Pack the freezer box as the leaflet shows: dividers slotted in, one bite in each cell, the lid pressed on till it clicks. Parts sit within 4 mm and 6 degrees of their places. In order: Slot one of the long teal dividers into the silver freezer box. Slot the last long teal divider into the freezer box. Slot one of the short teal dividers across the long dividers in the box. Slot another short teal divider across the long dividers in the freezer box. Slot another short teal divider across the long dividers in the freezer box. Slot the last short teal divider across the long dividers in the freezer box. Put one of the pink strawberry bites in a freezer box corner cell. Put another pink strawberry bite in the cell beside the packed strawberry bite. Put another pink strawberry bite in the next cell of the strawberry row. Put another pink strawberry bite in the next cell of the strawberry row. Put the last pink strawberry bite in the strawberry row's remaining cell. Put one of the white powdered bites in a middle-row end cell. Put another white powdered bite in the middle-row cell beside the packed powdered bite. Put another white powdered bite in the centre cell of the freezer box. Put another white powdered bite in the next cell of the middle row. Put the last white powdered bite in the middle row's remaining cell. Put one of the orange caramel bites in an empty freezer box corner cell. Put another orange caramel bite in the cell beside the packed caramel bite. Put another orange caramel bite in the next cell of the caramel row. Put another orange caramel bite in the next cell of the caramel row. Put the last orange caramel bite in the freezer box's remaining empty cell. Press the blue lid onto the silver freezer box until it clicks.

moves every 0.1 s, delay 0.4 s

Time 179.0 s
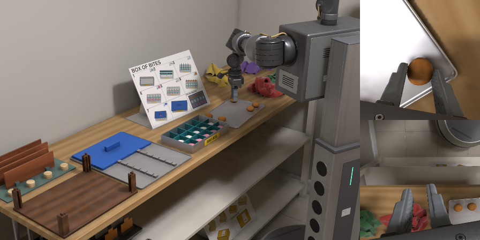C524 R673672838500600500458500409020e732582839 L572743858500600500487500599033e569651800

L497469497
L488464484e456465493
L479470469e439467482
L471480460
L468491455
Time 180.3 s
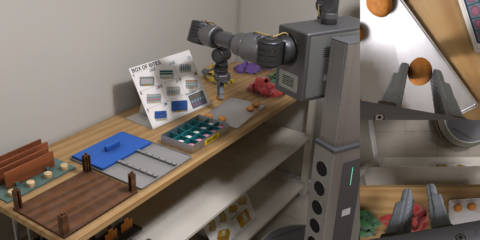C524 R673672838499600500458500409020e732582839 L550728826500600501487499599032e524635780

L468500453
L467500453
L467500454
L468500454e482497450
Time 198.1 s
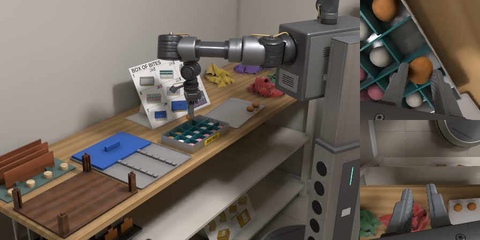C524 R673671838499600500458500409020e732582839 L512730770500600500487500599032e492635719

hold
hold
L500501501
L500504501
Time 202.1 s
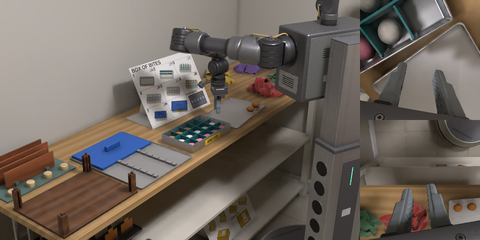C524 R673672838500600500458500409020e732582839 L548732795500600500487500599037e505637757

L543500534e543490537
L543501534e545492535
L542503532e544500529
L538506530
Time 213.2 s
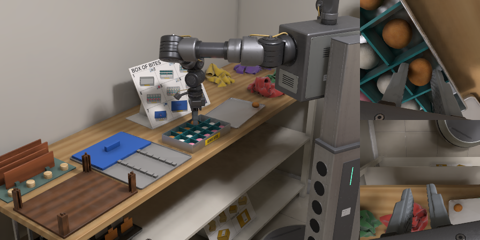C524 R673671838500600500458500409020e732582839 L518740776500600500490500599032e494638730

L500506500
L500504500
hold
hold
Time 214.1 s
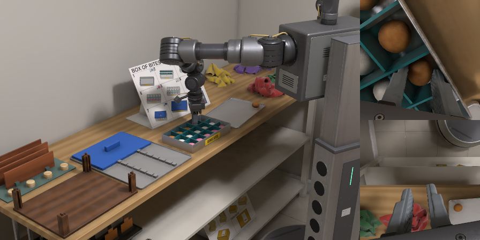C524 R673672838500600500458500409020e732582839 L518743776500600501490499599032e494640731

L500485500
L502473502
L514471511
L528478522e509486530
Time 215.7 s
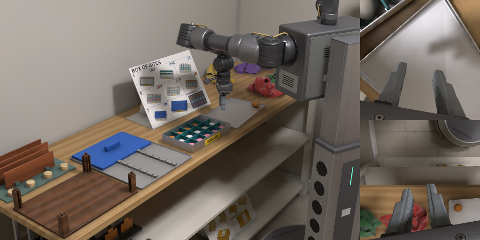C524 R673671838500600500458500409020e732582839 L554732806500600500490500599037e514635769

L543500535
L542500534
L541503533
L538506530
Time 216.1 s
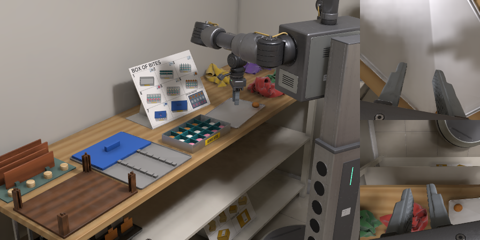C524 R673671838500600500458500409020e732582839 L572732820500600500490500599037e530637784

L529511523
L518513515
L508510507
hold
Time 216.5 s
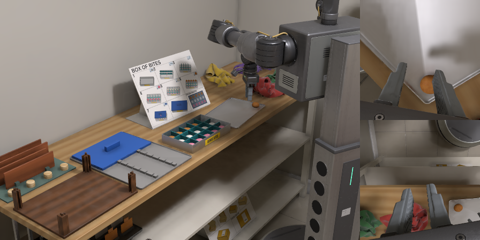C524 R673672838500600500458500409020e732582839 L589732834500600500490500599037e550638796

hold
hold
hold
L500507500500500500510
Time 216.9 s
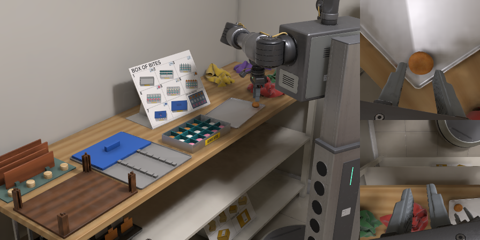C524 R673672838500600500458500409020e732582839 L598737841500600500490500599037e562643800

L500514500
L500517500
L499514500
hold
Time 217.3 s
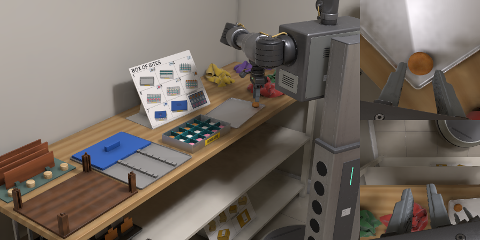C524 R673671838500600500458500409020e732582839 L598737841500600500490500599037e562643800

L500502499
hold
hold
hold
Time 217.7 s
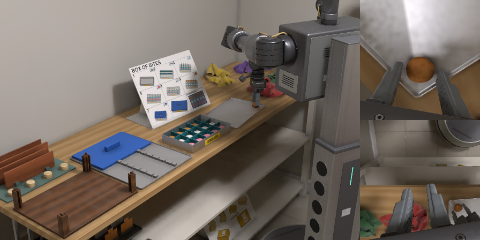C524 R673672838500600500458500409020e732582839 L598743841500600500490500599047e563647800

L500500500500500500484
hold
L500500500
hold
hold
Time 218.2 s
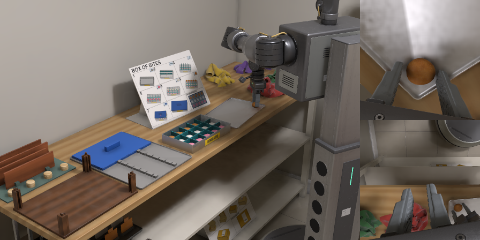C524 R673672838500600500458500409020e732582839 L598743841500600500490500599047e563647799

hold
hold
L500485500
L497471498e492477501
L486466490
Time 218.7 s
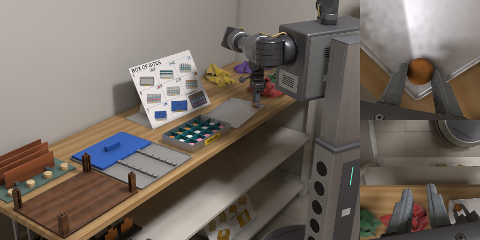C524 R673672838500600500458500409020e732582839 L598743841500600500490500599033e563647799

L474470480
L463479472
L458489468
L456496467
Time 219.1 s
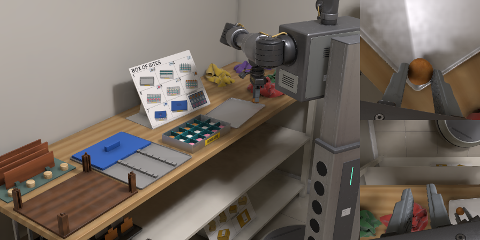C524 R673672838500600500458500409020e732582839 L597736841500600500490500600032e561643799

L457498468
L458500467e458496471
L458500466e459494469
L457500466
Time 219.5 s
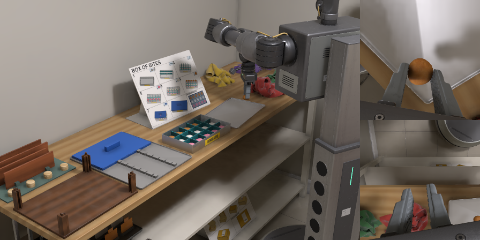C524 R673671838500600500458500409020e732582839 L582728829500600501490499599032e543636793

L456500467
L457500467
L457500468
L457500467
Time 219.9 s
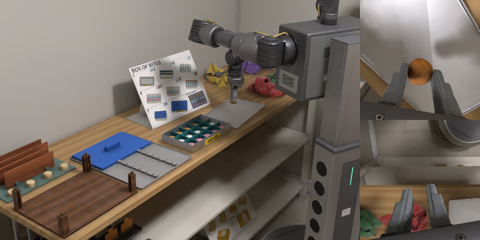C524 R673672838499600500458500409020e732582839 L564728816500600500490500599032e525634781

L458501468e473496458
L459505469e477499459
L462510471e481503462
L472515478
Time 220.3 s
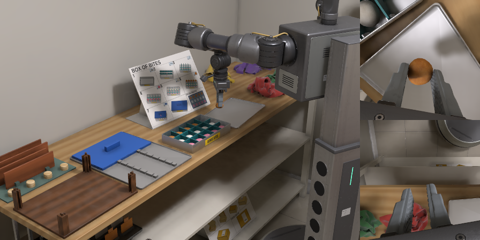C524 R673672838500600500458500409020e732582839 L546728802500600500490500599032e510634764

L484516487
L493512495
hold
L500500500
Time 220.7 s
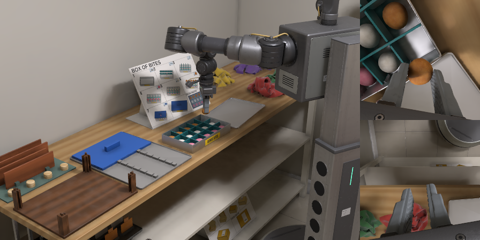C524 R673671838500600500458500409020e732582839 L530731789500600500490500599032e500634747

hold
hold
hold
hold
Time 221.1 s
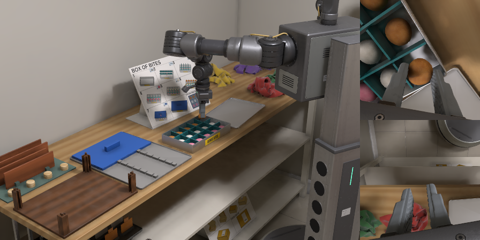C524 R673672838500600500458500409020e732582839 L527735787500600500490500599032e498636743

L501502499
L501504497
L501505497
L501505499
L500506500
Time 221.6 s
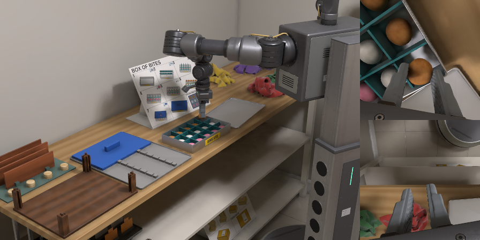C524 R673671838500600500458500409020e732582839 L527735787500600500490500599032e498636743

L500506500
L500505500
L500505500
L500505499
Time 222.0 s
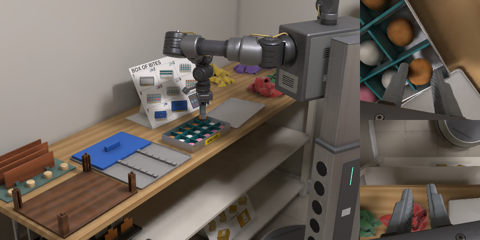C524 R673671838500600500458500409020e732582839 L528737786500600500490500599032e498638743

L500500500
hold
hold
hold
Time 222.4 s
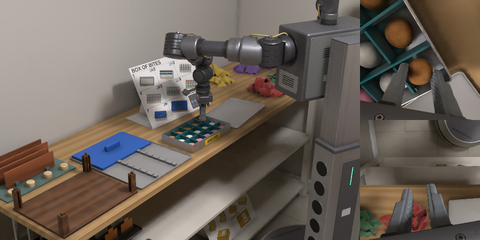C524 R673671838500600500458500409020e732582839 L528739786500600500490500599032e498639743

L501500500
hold
hold
L501499500
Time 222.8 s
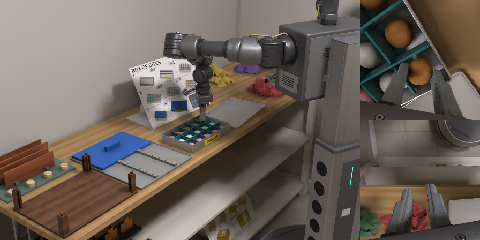C524 R673672838500600500458500409020e732582839 L528739786500600500490500599032e498639743

L501497500
L500496500
hold
hold
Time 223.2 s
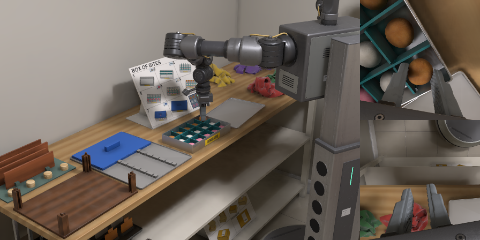C524 R673671838500600500458500409020e732582839 L528739786500600500490500599032e498639743

hold
L500501501
L499502501
L498504502
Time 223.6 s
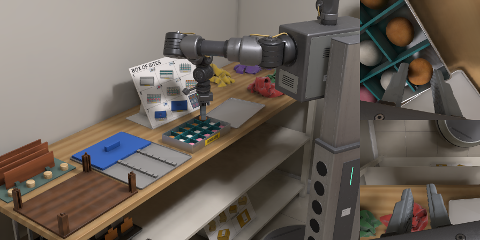C524 R673671838500600500458500409020e732582839 L528738786500600500490500599032e498638743

L498505501
L499505500
L500505499
L500505499
L499505500
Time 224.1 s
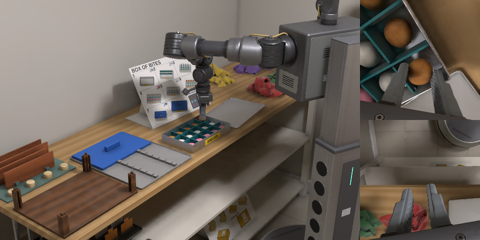C524 R673671838500600500458500409020e732582839 L527738787500600500490500599032e498639743

L499505500
L500506500
L500505499
L500503499
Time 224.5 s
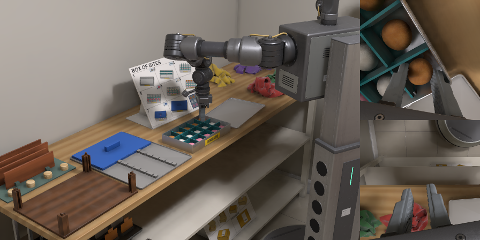C524 R673671838500600500458500409020e732582839 L527741787500600500490500599032e498640743

L500501500
hold
hold
L500500500500500500505
